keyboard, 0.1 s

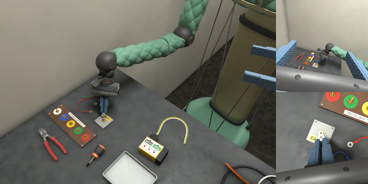R -146 760 605, -10 88 -46, -99 -4 14, 5. L 251 314 380, -88 7 47, 48 11 87, 110. Camera 1585, 0 73 68, 100 0 0

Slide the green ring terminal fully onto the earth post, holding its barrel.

R> x5
